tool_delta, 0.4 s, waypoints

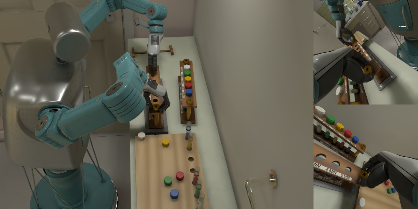R 2 942 911, -1 100 0, 98 1 -18, 27, tips 17 26 124, 22 68 125, 4 67 125. L -13 941 1160, 0 100 1, 2 -1 100, 28, tips 15 -26 124, 22 -69 125, 4 -68 125. Base. Camera 1066, 0 72 70, 100 0 0

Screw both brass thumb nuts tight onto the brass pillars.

R499499500500499406503t500499500i500501500m500502500 L500498500501501407502t500501500i500500500m500500500 B500500500
